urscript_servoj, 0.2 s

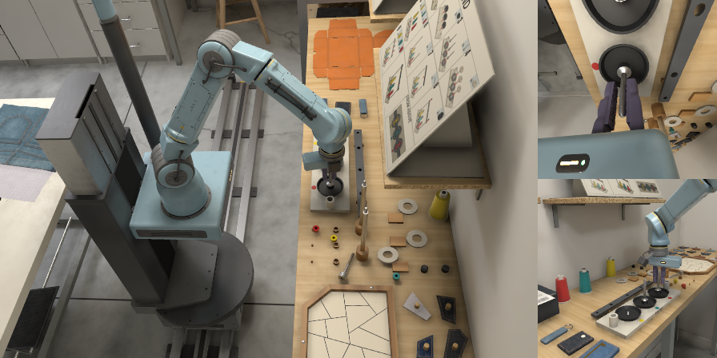R joints -21 26 -37 104 1 66 38, 531 -48 74, 0 1 -100, 98 19 0, 14. Torso joints 405. Base. Camera 535 -960 1169, -13 63 -77, 99 8 -10
servoj([-0.3723, 0.4547, -0.6423, 1.8164, 0.0198, 1.1479, 0.6555])
rq_move(206)
set_torso([0.405])
set_base([0.000, 0.000, 0.0000])

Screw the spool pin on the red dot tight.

servoj([-0.2853, 0.4223, -0.5067, 1.8260, -0.0522, 1.1160, 0.2572])
